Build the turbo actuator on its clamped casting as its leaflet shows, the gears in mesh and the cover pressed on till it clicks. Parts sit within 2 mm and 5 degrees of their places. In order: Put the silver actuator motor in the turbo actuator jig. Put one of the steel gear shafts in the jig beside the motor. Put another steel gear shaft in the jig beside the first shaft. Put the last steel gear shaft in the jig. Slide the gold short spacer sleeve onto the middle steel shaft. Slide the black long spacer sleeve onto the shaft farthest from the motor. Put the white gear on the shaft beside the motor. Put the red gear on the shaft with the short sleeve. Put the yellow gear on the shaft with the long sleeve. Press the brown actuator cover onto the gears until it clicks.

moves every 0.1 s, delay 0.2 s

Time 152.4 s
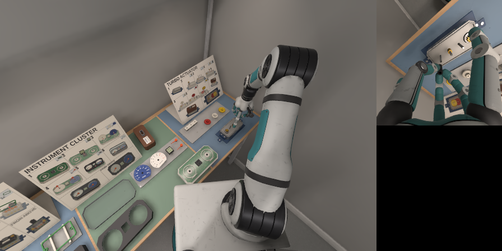C556 R580698406500600500431500572008t500489646i589471645m507510646r494509645l411471645e562564335

R499507496
R500505498
R500503499
R500503499
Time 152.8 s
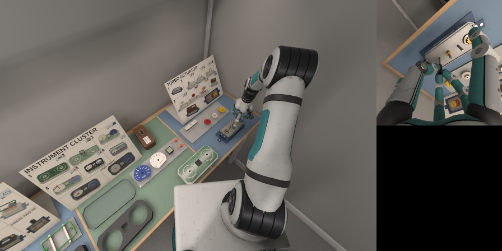C556 R579701405497600501431497572008t500489646i589471645m507510646r494509645l411471645e563565335

R500504499
R500504499
R500502499
hold
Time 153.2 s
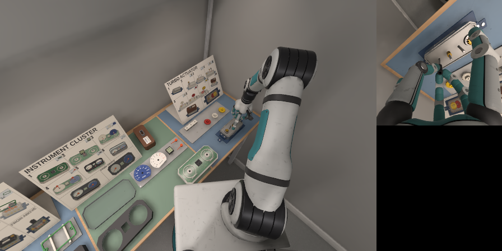C556 R579703405497600501431497572008t500489646i589471645m507510646r494509645l411471645e563566336

hold
R500504499
R500510499
R500515499
R500516500
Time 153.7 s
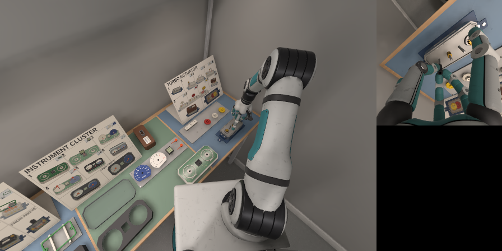C556 R579705405497600501431498572008t500489646i589471645m507510646r494509645l411471645e564568337

R500514500
R500510499t500504498m498495498r502498499
Rt500501499m499498499r501499499
R500500499t500499500m500501500r500501500
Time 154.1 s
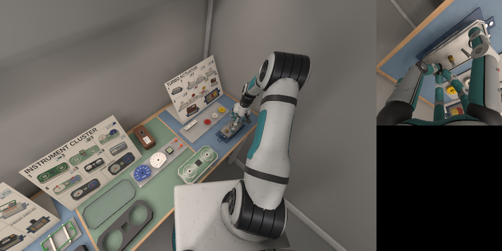C556 R579711405497600501431498572008t500489646i589471645m507510646r494509645l411471645e564571339

hold
Rm500501500r499501500
Rt500499500m501501500r499501500
Rt500497500i502499499m502502500r498502500l498499499
